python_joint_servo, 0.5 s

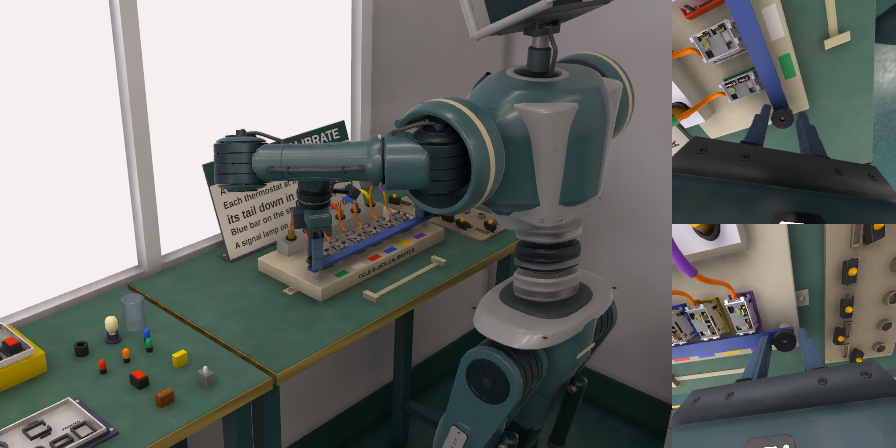R joints 65 50 -81 113 -109 86 -121, 401 -199 71, 1 0 -100, 6 -100 0, 37. L joints 87 41 -109 111 -100 72 129, 401 157 70, -1 0 -100, -84 54 1, 37. Torso joints 486. Base. Camera -692 1211 849, 64 -65 -42, -71 -70 0
right.servo_j([1.127, 0.877, -1.421, 1.972, -1.909, 1.496, -2.112])
right.gripper.move(0.037)
left.servo_j([1.519, 0.721, -1.896, 1.938, -1.738, 1.257, 2.249])
left.gripper.move(0.037)
torso.move(0.486)
base.move(0.000, 0.000, 0.000)

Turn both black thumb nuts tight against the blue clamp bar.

right.servo_j([1.175, 0.877, -1.489, 1.970, -1.895, 1.460, -2.766])
right.gripper.move(0.022)
left.servo_j([1.470, 0.730, -1.849, 1.940, -1.774, 1.284, 2.931])
left.gripper.move(0.022)
torso.move(0.489)
